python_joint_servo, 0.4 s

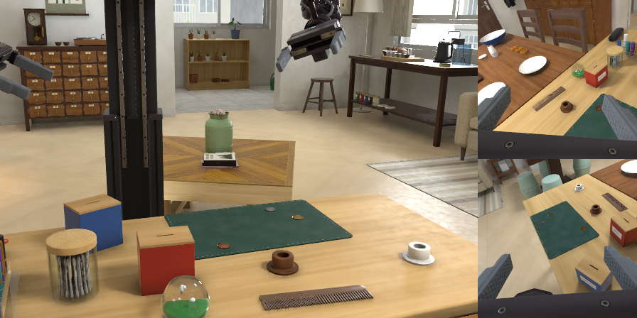R joints -1 70 -30 108 -42 32 -146, 360 -155 300, 9 89 -44, 97 -17 -16, 110. L joints 8 105 -92 120 56 19 -135, 334 375 345, 83 -44 -33, -54 -77 -34, 110. Torso joints 931. Base. Camera 1370 58 419, -95 16 -26, 17 99 1
right.servo_j([-0.022, 1.224, -0.523, 1.890, -0.725, 0.552, -2.549])
right.gripper.move(0.110)
left.servo_j([0.145, 1.834, -1.599, 2.088, 0.978, 0.329, -2.359])
left.gripper.move(0.110)
torso.move(0.931)
base.move(0.000, 0.000, 0.000)

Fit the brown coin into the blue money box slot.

right.servo_j([-0.024, 1.223, -0.522, 1.902, -0.721, 0.539, -2.543])
left.servo_j([0.145, 1.832, -1.604, 2.074, 0.988, 0.338, -2.347])
base.move(0.032, -0.096, -0.002)
